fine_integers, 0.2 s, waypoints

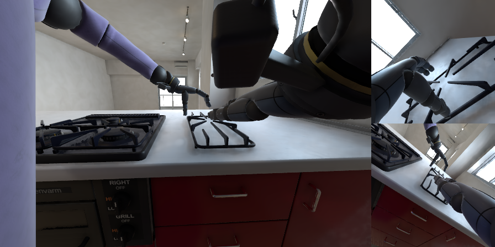R 420 119 65, 15 20 -97, 75 62 24, 25, tips 51 88 63, 26 129 85, 7 129 85. L 651 372 87, 25 -25 -93, -66 66 -36, 83, tips 17 11 104, 26 -92 107, 7 -92 107. Camera 243 64 152, 72 65 -25, 67 -74 0
42018,11896,6525,13002,27790,3830,2541,5150,8835,6285,2632,12936,8487,718,12935,8487,65146,37187,8705,-11325,27327,-5093,8260,1675,1082,10423,2632,-9182,10655,718,-9182,10655

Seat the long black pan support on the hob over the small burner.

42115,12800,3399,11924,28075,4259,2544,5156,8838,6275,2632,12948,8471,718,12948,8471,65284,37149,7711,-11294,27285,-5110,8260,1675,1078,10424,2632,-9177,10656,718,-9177,10656
